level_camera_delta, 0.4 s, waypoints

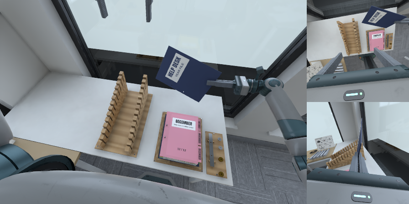R 297 499 481, -91 22 34, 40 33 86, 3. L -82 162 436, 0 100 0, 98 0 -20, 128. Base. Head 12 54. Camera 818, 0 82 58, 100 0 0

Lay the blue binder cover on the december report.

R483561396475534539497 L500500500500500500500 B500500500
